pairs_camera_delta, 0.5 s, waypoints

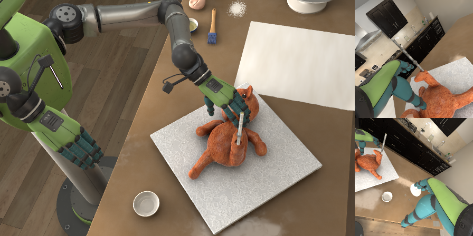R -234 64 883, 8 53 84, 88 37 -31, 96, tips 15 -12 123, 21 106 124, 4 106 125, -13 107 122, -28 104 102. L 143 4 1112, 33 68 66, -66 -33 67, 96, tips 15 12 123, 21 -106 124, 4 -106 125, -13 -107 122, -28 -104 102. Camera 1183, -8 -53 -84

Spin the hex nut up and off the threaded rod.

R: position x=+0 y=+0 z=+0 | L: position x=-39 y=+22 z=-14 rotation rx=+0.0 ry=+0.1 rz=+0.1 thumb thumb_x=+0 thumb_y=+0 thumb_z=+0 index index_x=+0 index_y=+0 index_z=+0 middle middle_x=+0 middle_y=+0 middle_z=+0 ring ring_x=+0 ring_y=+0 ring_z=+0 little little_x=+0 little_y=+0 little_z=+0
